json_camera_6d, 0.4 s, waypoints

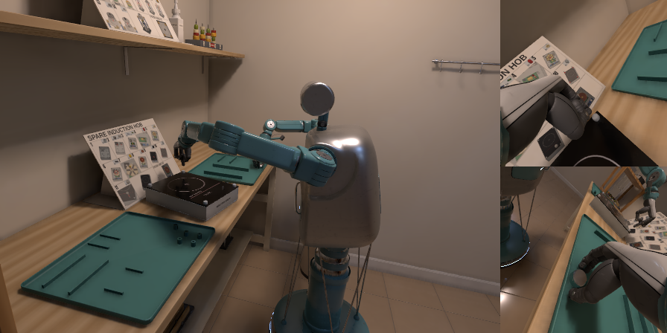R 56 -11 1628, -6 94 33, -51 25 -82, 46, tips 15 16 124, 24 77 125, 7 77 125. L -293 -12 1296, -5 88 48, 69 38 -62, 0, tips 21 -44 80, 17 -47 124, 6 -44 75. Base. Camera 529, 6 -95 -32
{"right": {"position": [0.056, -0.011, 1.628], "rotation": [0.856, 0.218, -0.468, -0.512, 0.250, -0.821], "gripper": 0.046, "thumb": [0.015, 0.016, 0.124], "index": [0.024, 0.077, 0.125], "middle": [0.007, 0.077, 0.125]}, "left": {"position": [-0.293, -0.012, 1.296], "rotation": [0.723, -0.299, 0.623, 0.689, 0.380, -0.617], "gripper": 0.000, "thumb": [0.021, -0.044, 0.080], "index": [0.017, -0.047, 0.124], "middle": [0.006, -0.044, 0.075]}, "base": [0.000, 0.000, 0.000]}

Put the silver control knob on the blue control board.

{"right": {"position": [0.056, -0.011, 1.628], "rotation": [0.856, 0.218, -0.468, -0.513, 0.250, -0.821], "gripper": 0.034, "thumb": [0.015, 0.023, 0.124], "index": [0.024, 0.070, 0.125], "middle": [0.007, 0.070, 0.125]}, "left": {"position": [-0.293, -0.012, 1.296], "rotation": [0.723, -0.299, 0.623, 0.689, 0.380, -0.617], "gripper": 0.000, "thumb": [0.021, -0.044, 0.080], "index": [0.017, -0.048, 0.124], "middle": [0.006, -0.044, 0.075]}, "base": [0.000, 0.000, 0.000]}
